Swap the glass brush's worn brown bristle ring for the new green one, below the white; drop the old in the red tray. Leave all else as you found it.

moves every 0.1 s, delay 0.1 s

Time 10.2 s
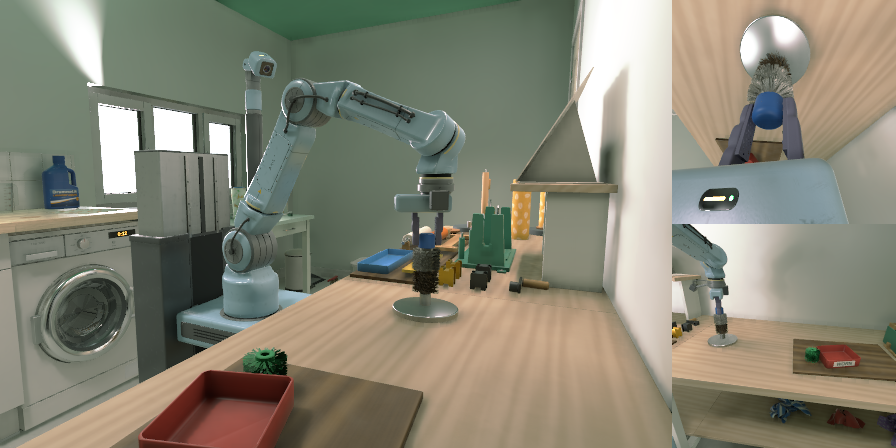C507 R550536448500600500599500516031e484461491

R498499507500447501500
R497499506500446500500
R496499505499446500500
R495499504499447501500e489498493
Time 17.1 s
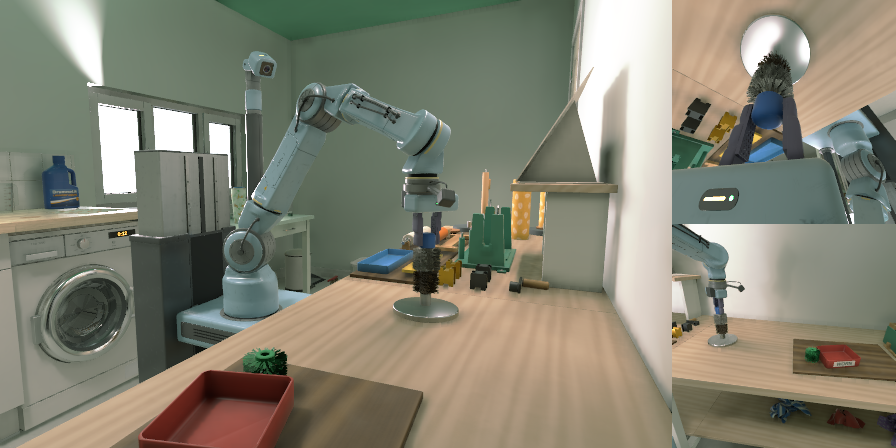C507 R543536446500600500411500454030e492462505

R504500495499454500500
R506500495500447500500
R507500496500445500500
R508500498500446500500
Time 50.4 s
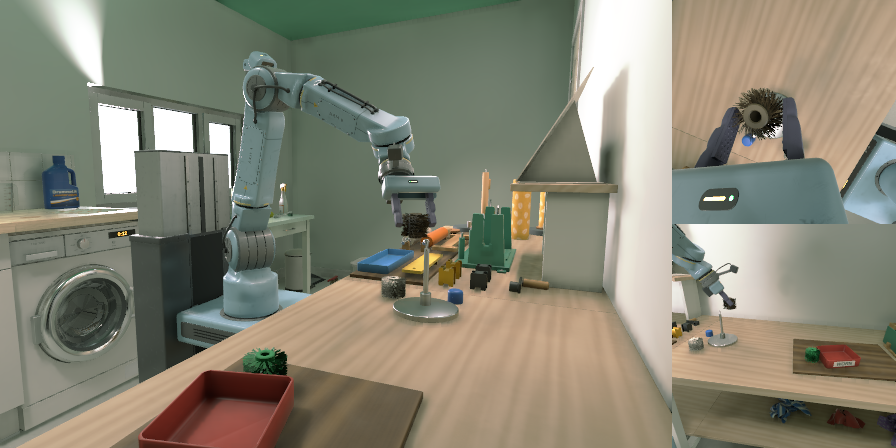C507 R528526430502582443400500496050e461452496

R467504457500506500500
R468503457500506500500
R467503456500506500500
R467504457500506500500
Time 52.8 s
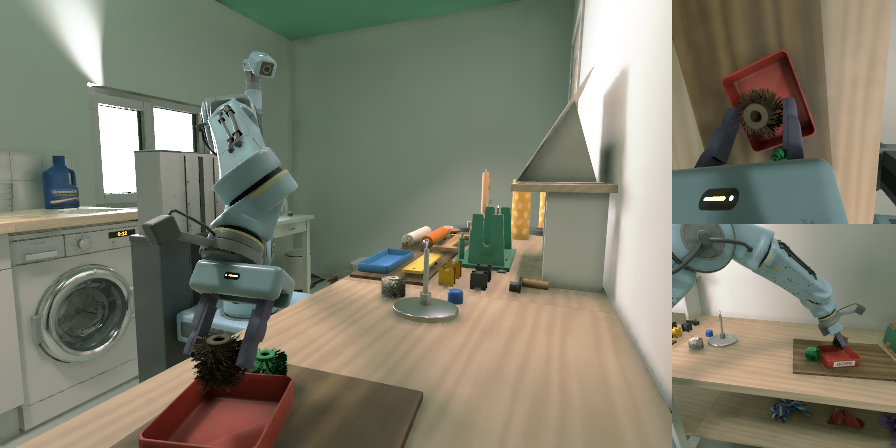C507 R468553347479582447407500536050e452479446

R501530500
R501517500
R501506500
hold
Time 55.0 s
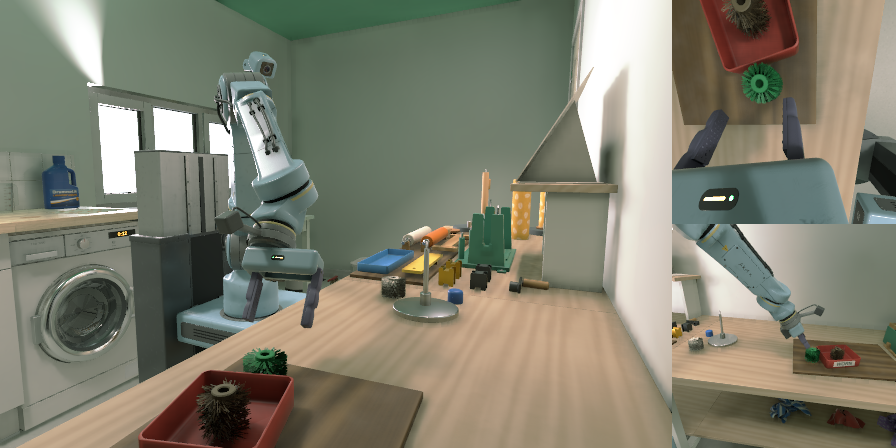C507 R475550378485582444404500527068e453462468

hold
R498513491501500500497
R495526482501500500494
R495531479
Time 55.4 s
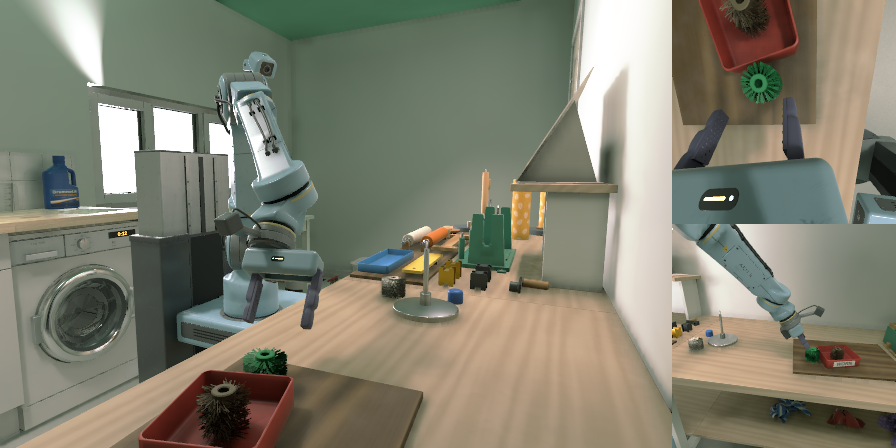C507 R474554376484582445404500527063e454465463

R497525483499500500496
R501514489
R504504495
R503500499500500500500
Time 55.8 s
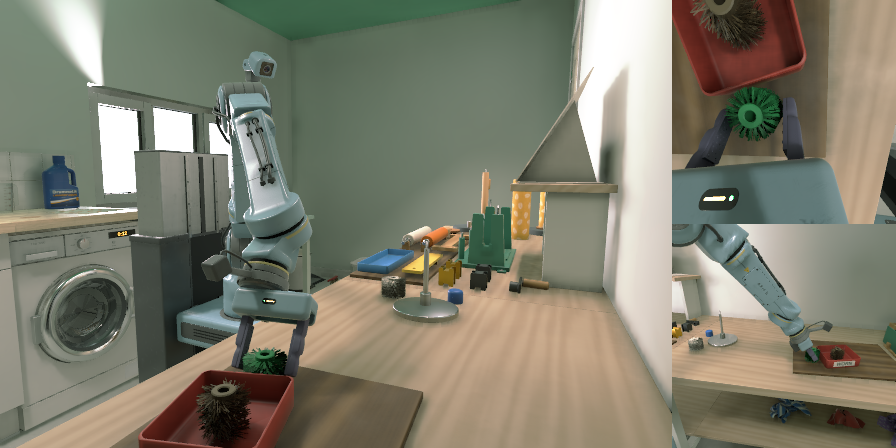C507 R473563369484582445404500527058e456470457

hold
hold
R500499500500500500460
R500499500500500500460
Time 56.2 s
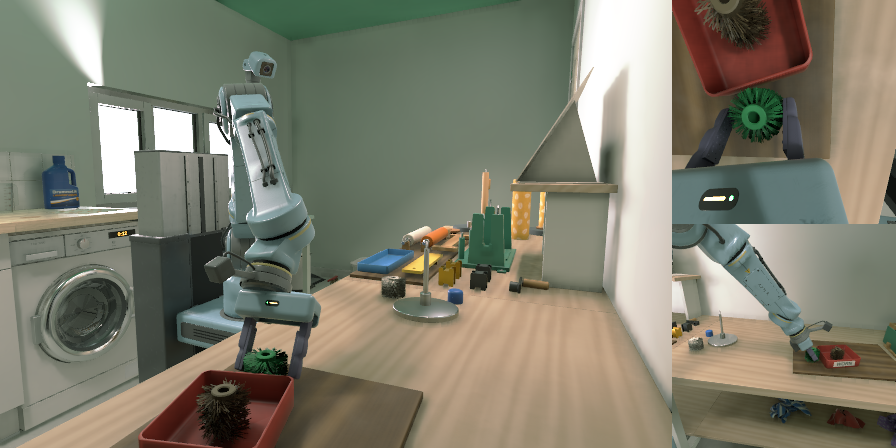C507 R474563369484582445404500527058e456470457

R500500500500500500460
R499500500500500500490
R500500500500500500490
R500500500500500500490
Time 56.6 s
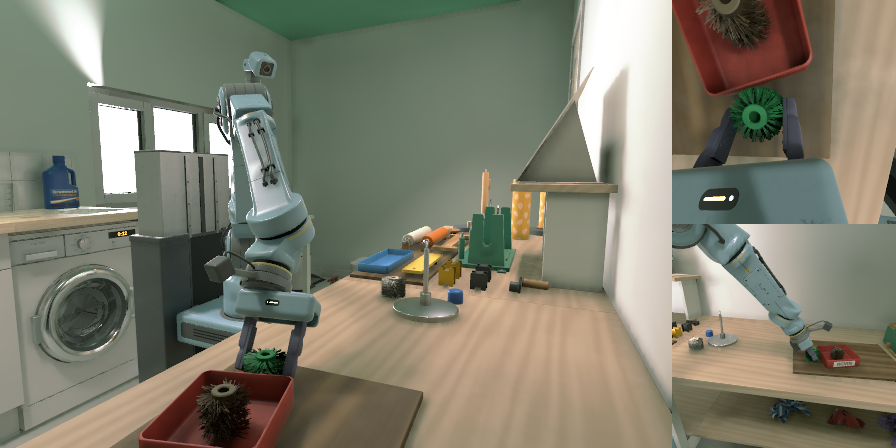C507 R474562369484582445404500527051e456470457

hold
hold
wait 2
R500485503
R502469506
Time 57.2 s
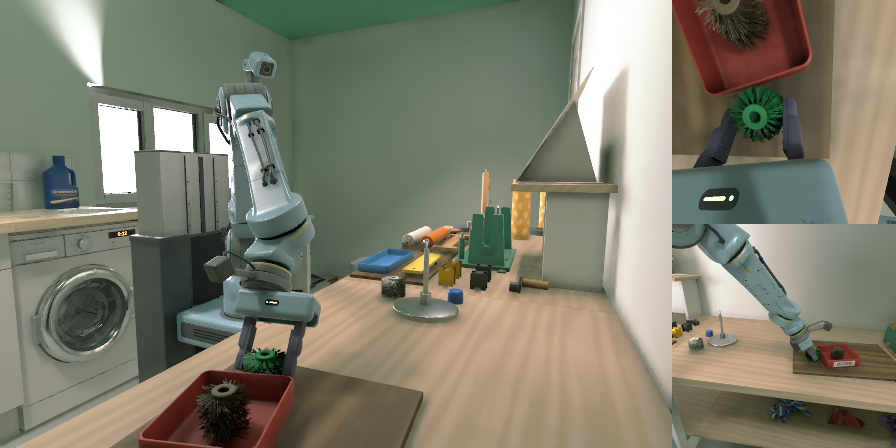C507 R474560369484582445404500527051e455469458

R506459514500499500500
R513460521500498500500
R521468530500497500500
R528478536500495500500
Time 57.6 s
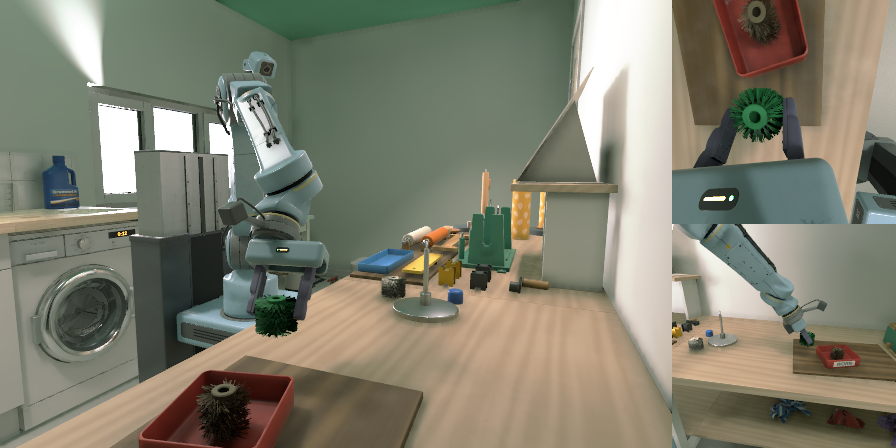C507 R478545377486582444403500525051e453463467

R532484540500494500500
R532486541500495500500
R532487540501495500500
R533487540501494500500
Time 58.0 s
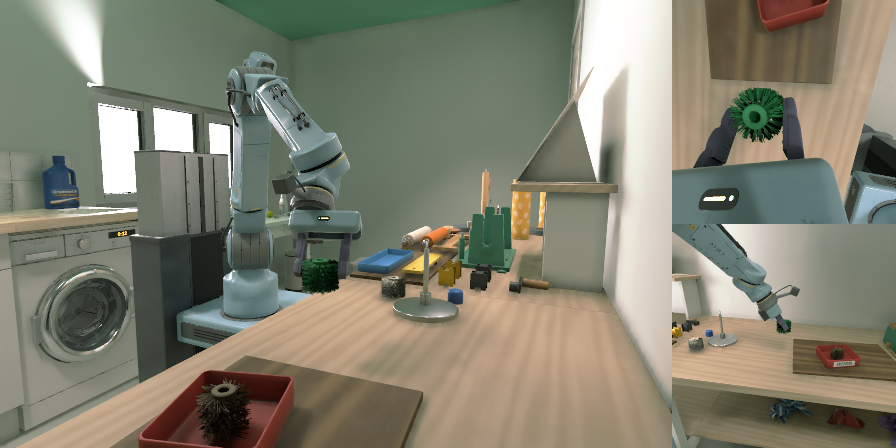C507 R493537396491582443401500516051e456455484

R533487541500494500500
R532488540500495500500
R532488540500495500500
R532487541500494500500
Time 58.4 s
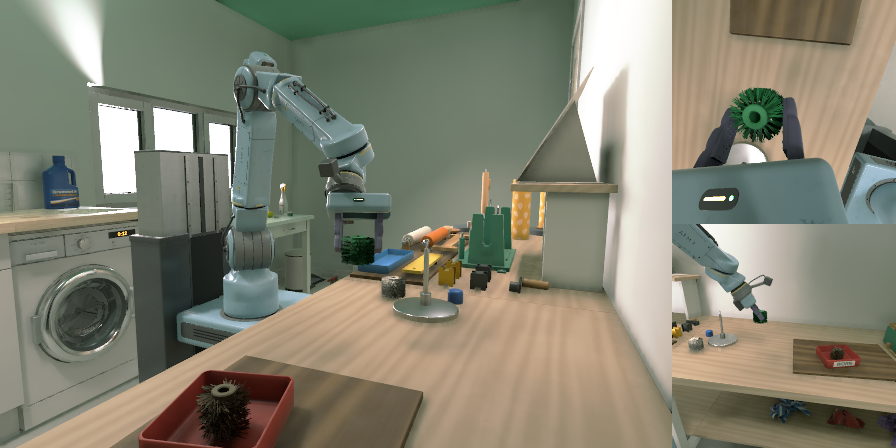C507 R508531415496582443400500507051e457452495

R533488542500494500500
R532490541500494500500
R533492541500494500500
R533494541501495500500
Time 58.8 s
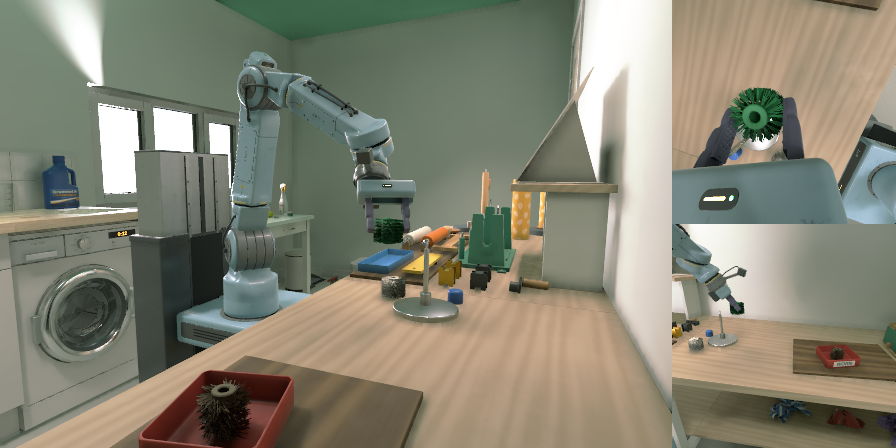C507 R522526433501582442400500498051e458451502

R533497542501495500500
R532500541500494500500e507500500
R527501535500495500500
R520502525500497500500
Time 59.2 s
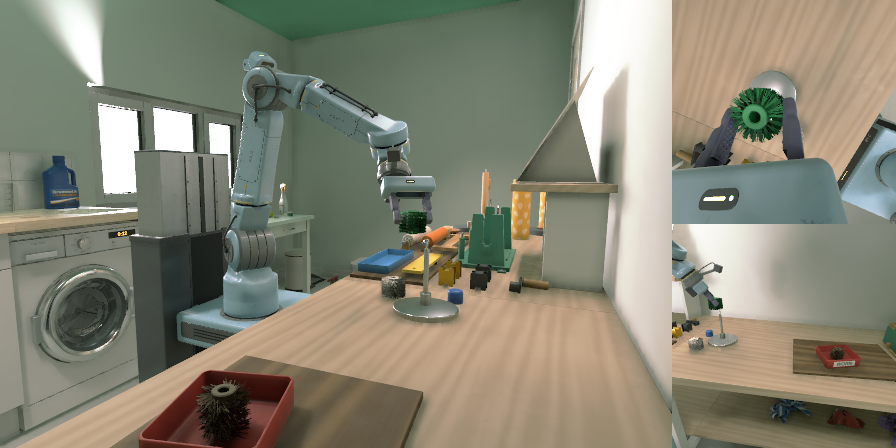C507 R535526451505582443400500490051e461451503

R512501514500498500500
R504500504
hold
hold
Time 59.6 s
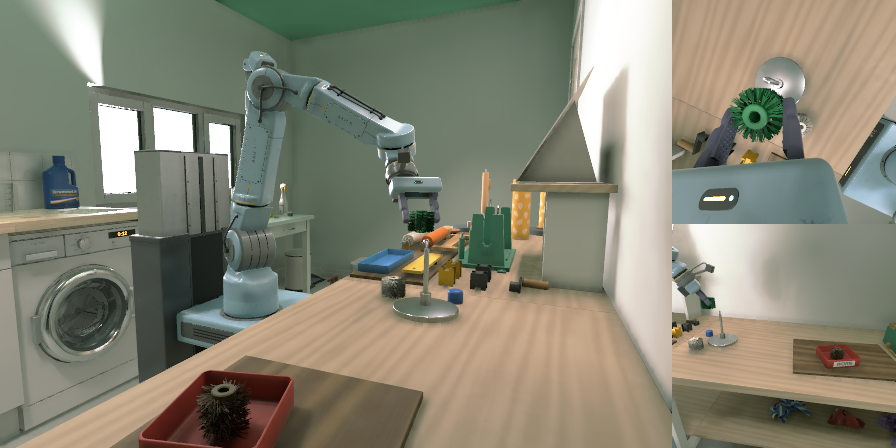C507 R538526455506582443401500488051e462451503

R501500488
R502501476
R502506475
R501509483
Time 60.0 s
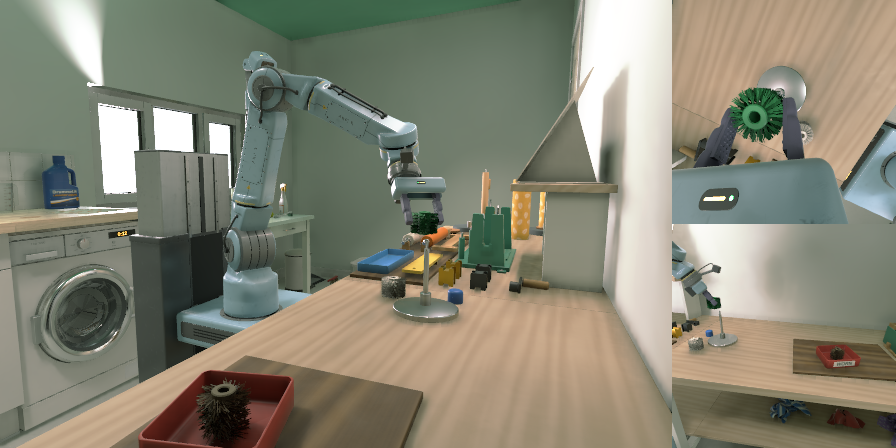C507 R539527447506582443401500489051e464452499

R501512492
R500514498500503500500
R500512502500508499500
R500510503500512499500
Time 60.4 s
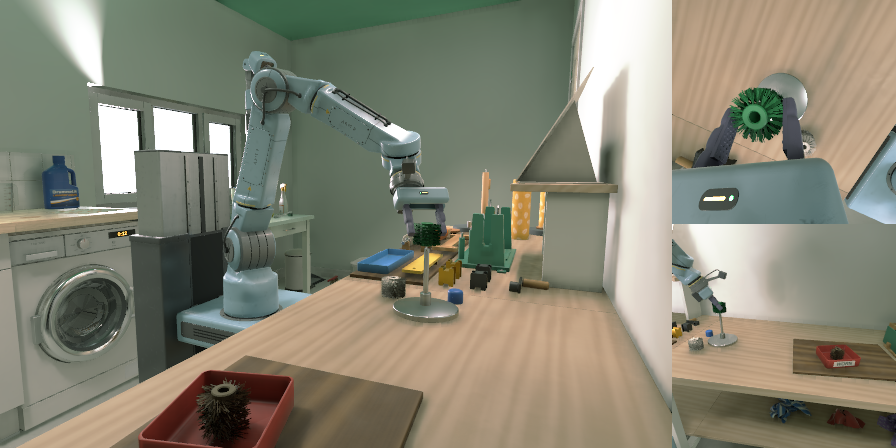C507 R539533445503582443400500494051e467454495

R500505502500509500500
hold
hold
hold
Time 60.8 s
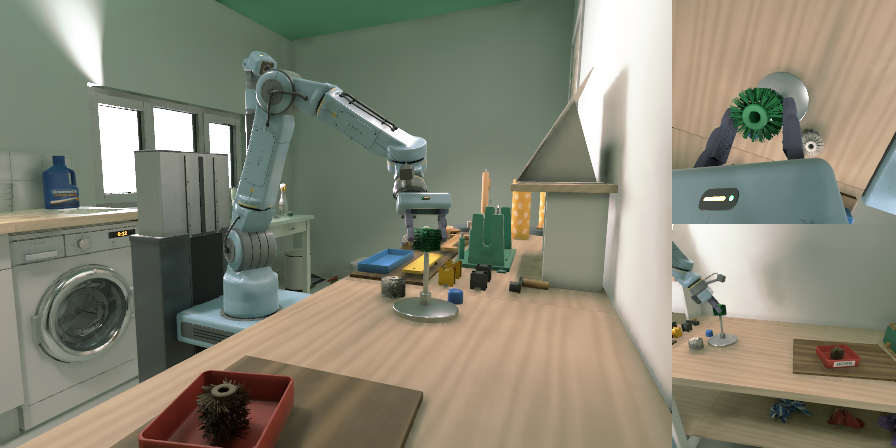C507 R539534446499582443400500502051e469455494

R500513499500497500500
R500527499500494500500
R500536498500492500500
R500537499500492500500
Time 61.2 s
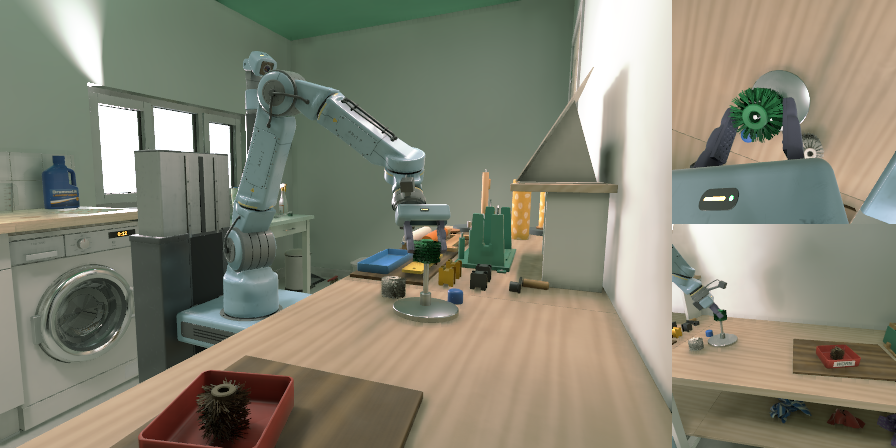C507 R539544445503582443400500495051e472456491

R500532499500494500500
R500524500500496500500
R500514500
hold
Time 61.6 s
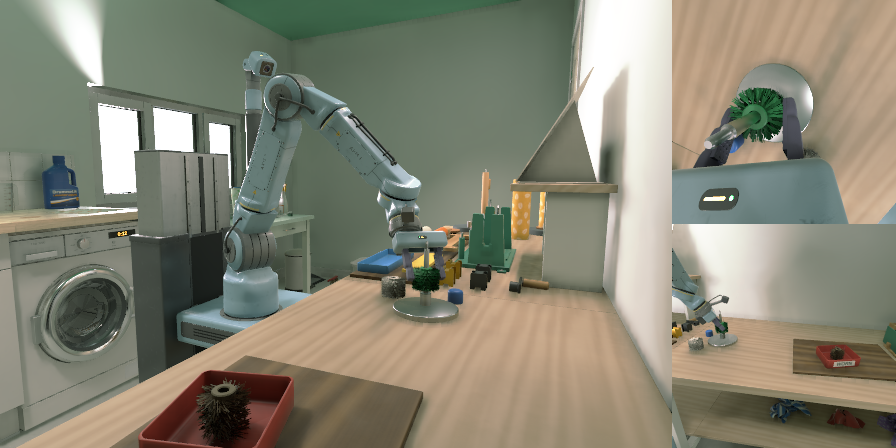C507 R539555445507582443401500488051e476459488

hold
R500500500500500500517
hold
hold
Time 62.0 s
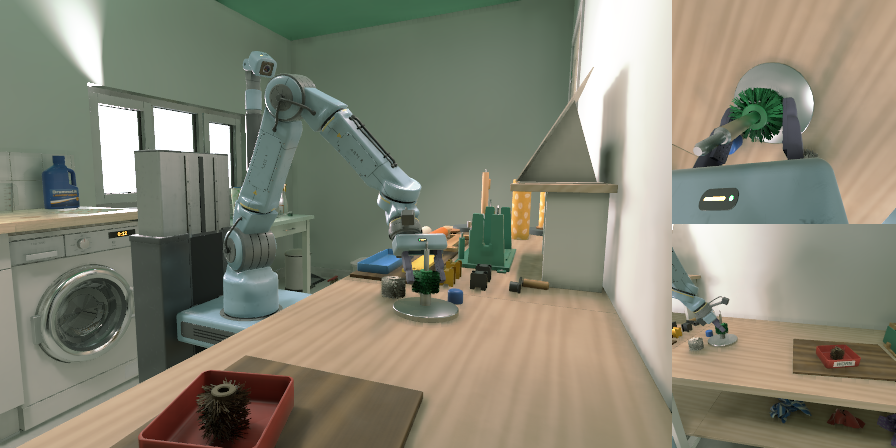C507 R539555445507582443401500488060e476459488

hold
hold
hold
R495496513
R490492528
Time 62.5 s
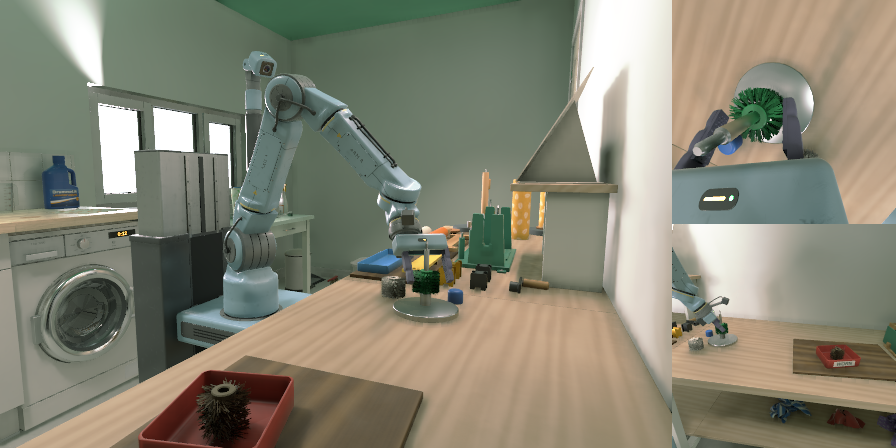C507 R539555445507582443401500488068e475458489

R487491540
R485494545
R479498547
R476501544
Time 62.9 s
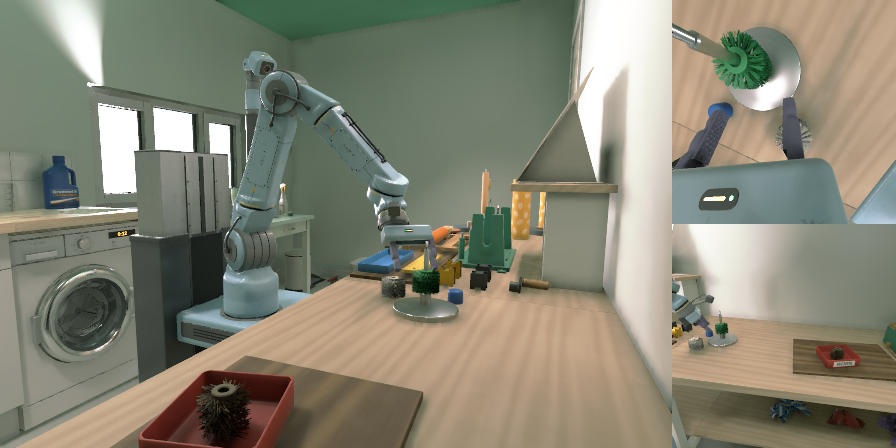C507 R533551463507582443401500488068e469453501

R478503536
R483503527
R491502514
R497500505
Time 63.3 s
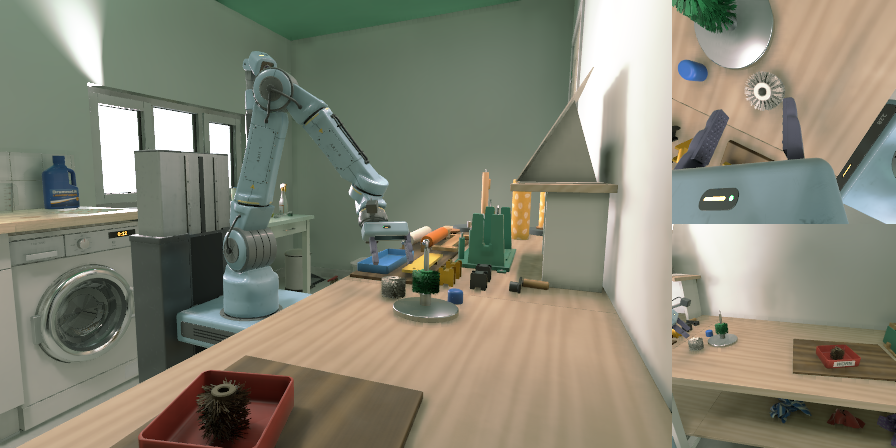C507 R524552477507582443401500488068e464451507

hold
hold
R502514491501500500497e512505484
R504527483501500500494
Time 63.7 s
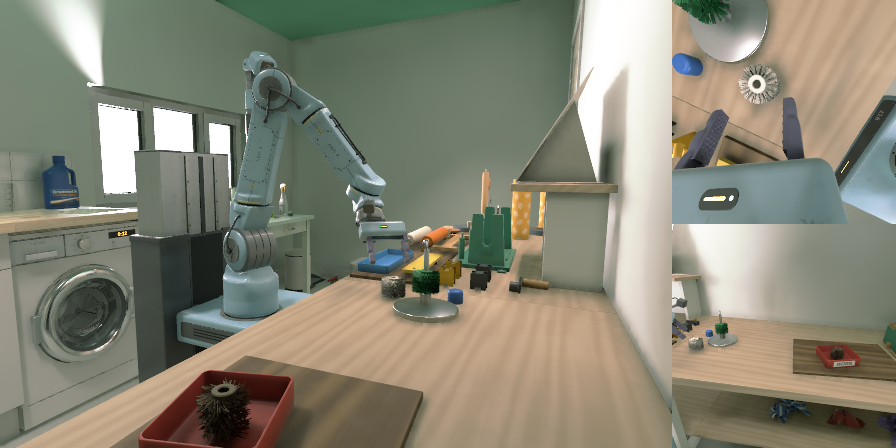C507 R524553478507582443401500488068e466452505

R505529481
R505524485500500500496
R505514490
R505505497
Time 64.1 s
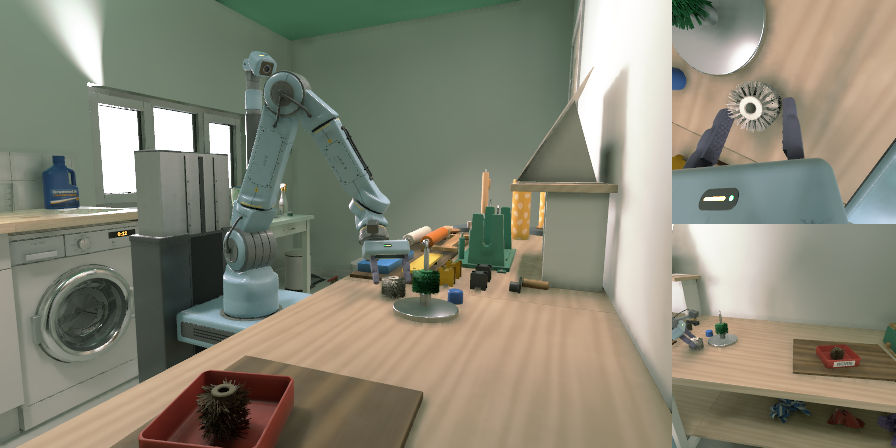C507 R526565470506582444401500489058e475456496

R503499501
hold
hold
R499500500500499500460
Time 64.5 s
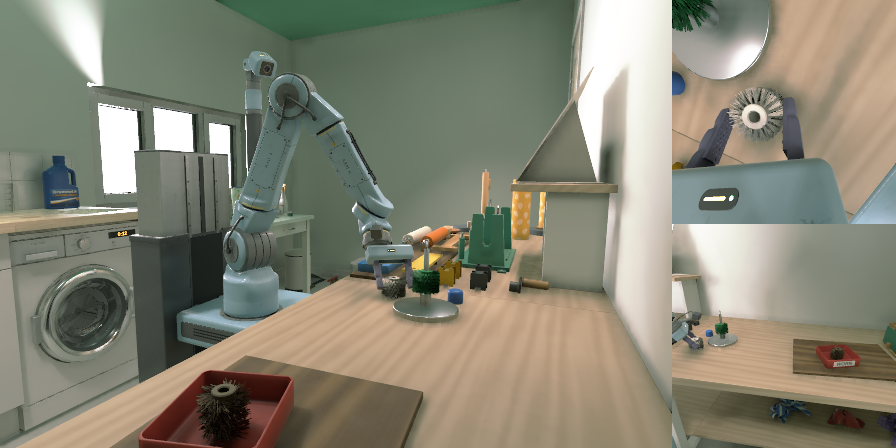C507 R527565470507582443401500489058e476456496

R500500500500500500460
R500500500500500500460
R500500500500500500490
R499500500500500500490
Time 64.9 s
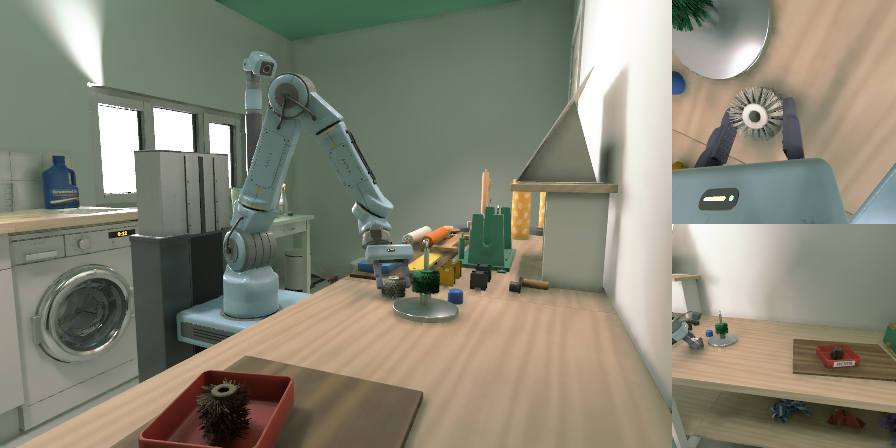C507 R527565470507582444401500488051e475456496

R500500500500500500490
hold
hold
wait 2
R500484500
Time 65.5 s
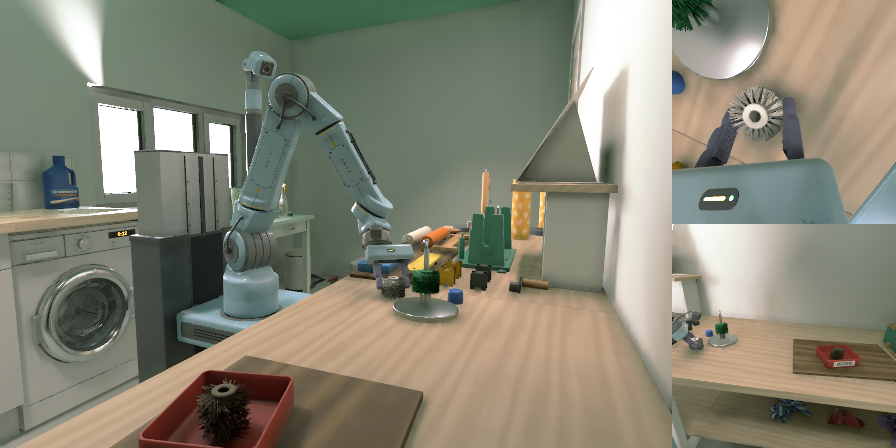C507 R527565470507582443401500488050e475456496

R500466500
R499454500499500500500
R501448499
R502445497
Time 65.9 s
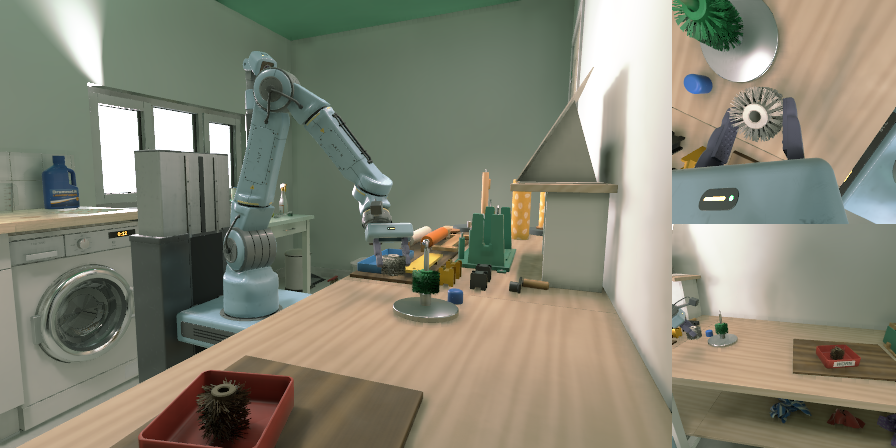C507 R527546470507582443401500488050e462451507

R505448493
R514459480
R522472469
R524486466
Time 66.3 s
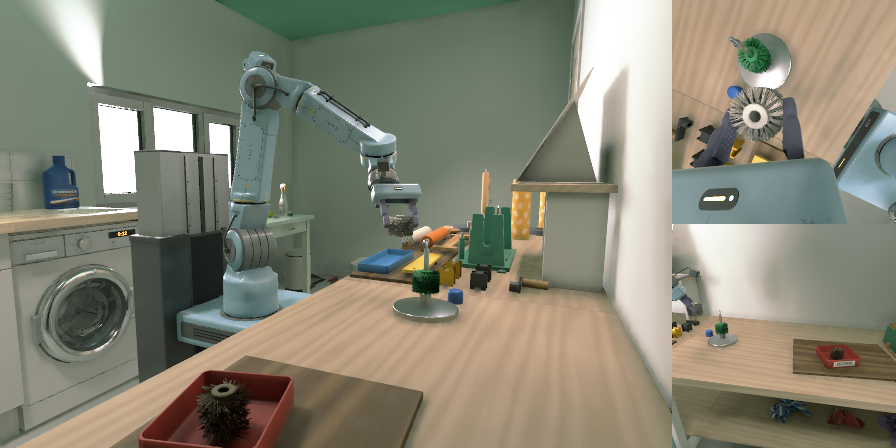C507 R533528462507582444401500488050e458450509

R520494472
R511499484
R504500495
hold
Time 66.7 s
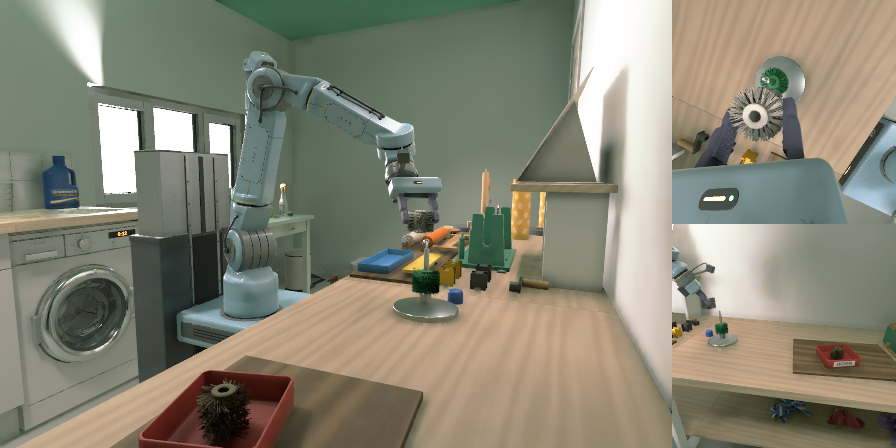C507 R538526454507582443401500488050e462451503

hold
R501500488
R502501477
R503506477
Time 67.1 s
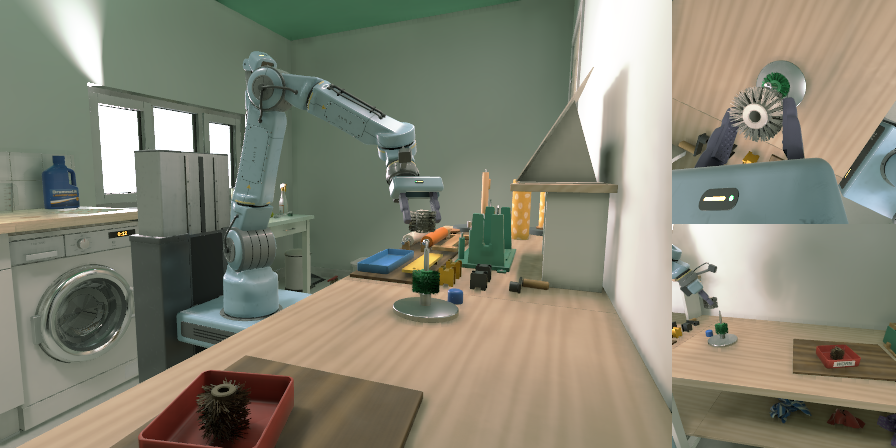C507 R539526449507582443401500488050e464452501

R502510484
R501512492500501500500
R500514498500503500500
R500512502500508500500e508505490
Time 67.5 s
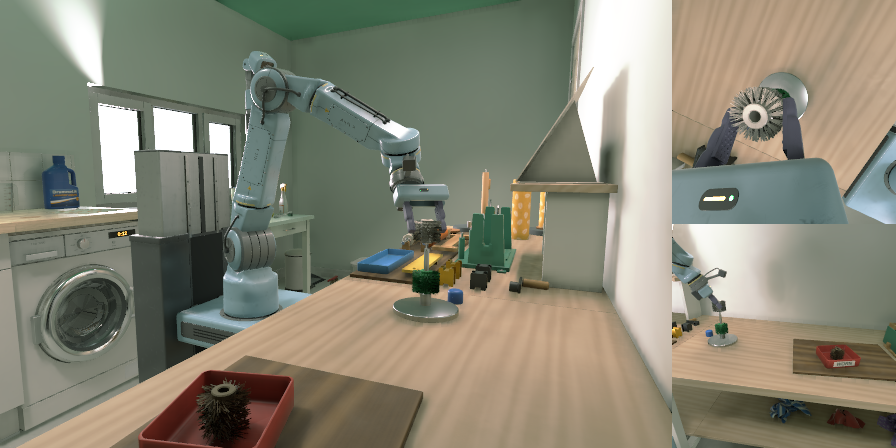C507 R540531445506582443401500489050e466453498

R499509503500512500500
R499505501500509500500
R500502501
hold
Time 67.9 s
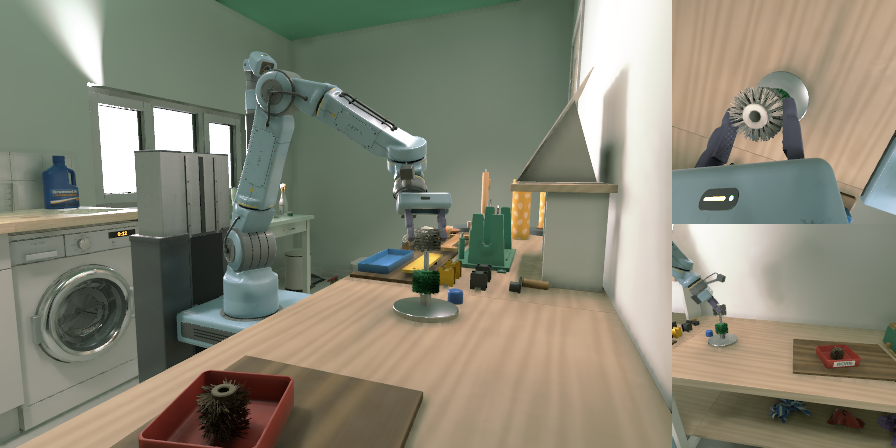C507 R539534446499582443400500502050e469455494

hold
R500509499500495500500
R500519498500490500500
R501522498500490500500
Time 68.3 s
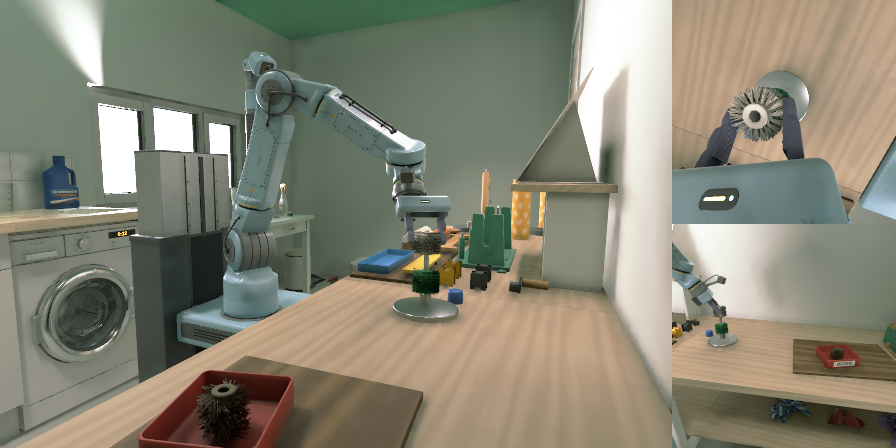C507 R539538445503582443400500494050e469455493

R501519499500493500500
R500512500
hold
R500500500
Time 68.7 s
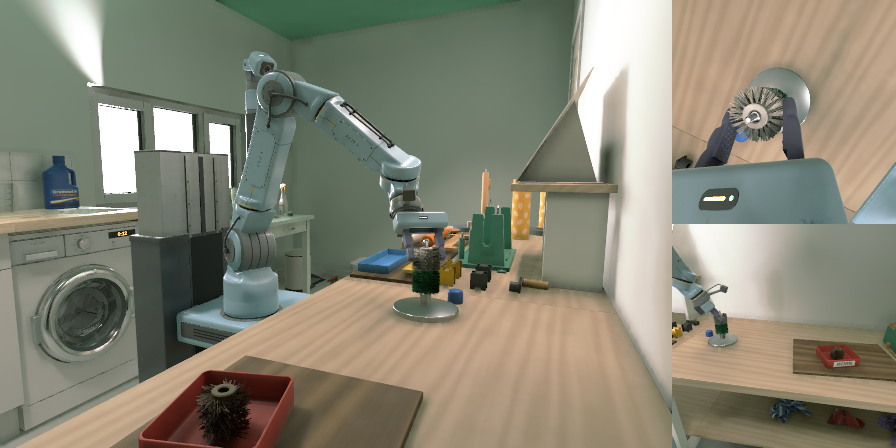C507 R540544445506582443401500488050e471456492

hold
R500500500500500500518
hold
hold
hold
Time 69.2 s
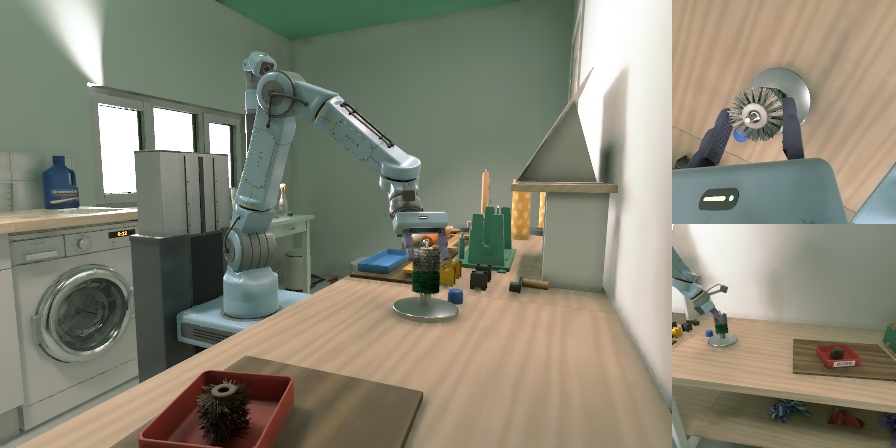C507 R540544445506582443401500488068e470456492

hold
hold
R496487509
R494474518501499500484
R502471523504496500500
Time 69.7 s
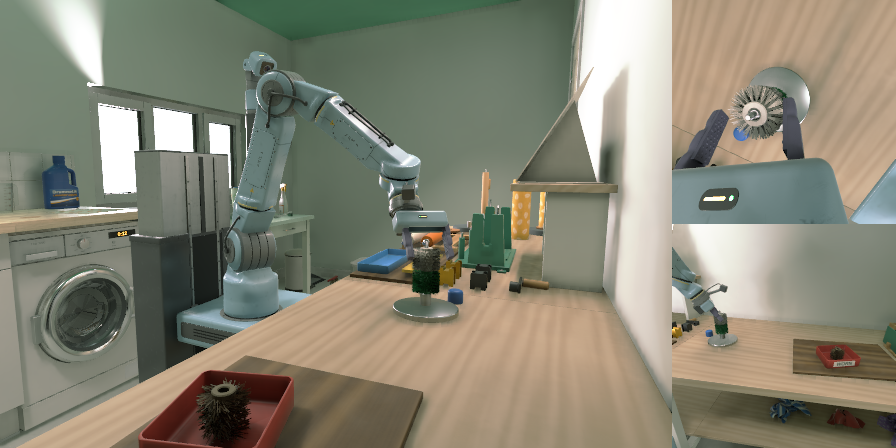C507 R539540448507582443401500488068e467454497

R514476523509494502500
R522485520512491503500
R526496515514490503500
R528503512515490504500
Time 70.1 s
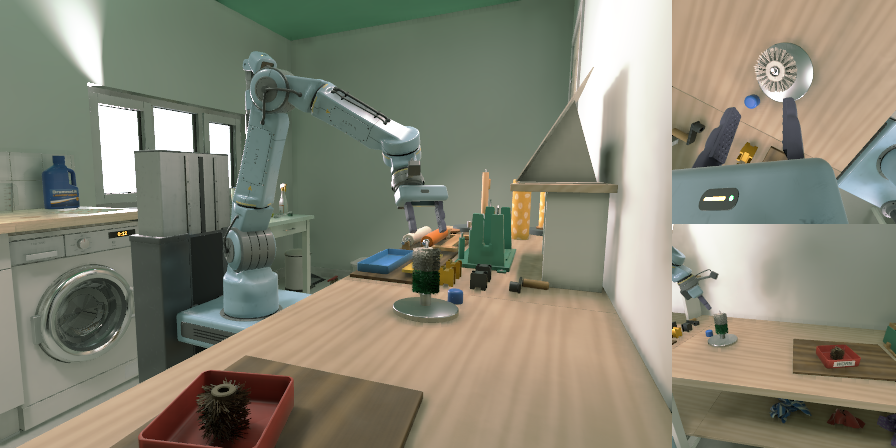C507 R545531457510589456403500477052e467454496

R527507511515490504500
R524516509515490505500
R520526505515492506500
R513539501515495506500
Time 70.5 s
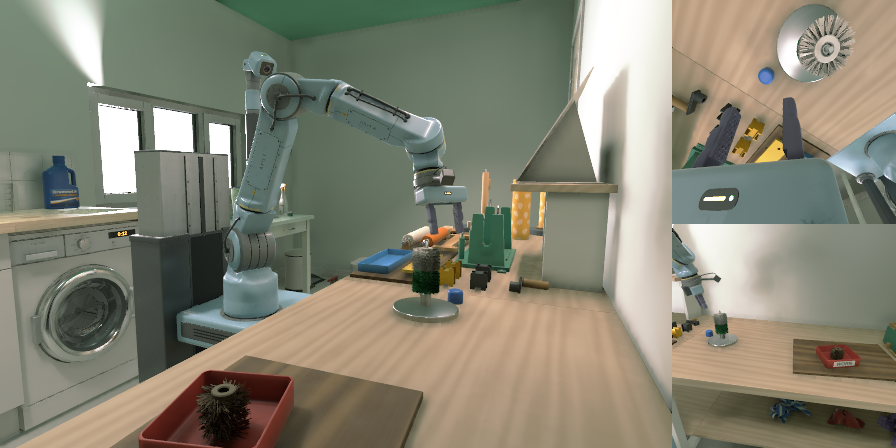C507 R556536462508598480407500463052e477461483

R506548497513498505500
R502545494510500504500e516523468
R501535496508500503500
R500519498
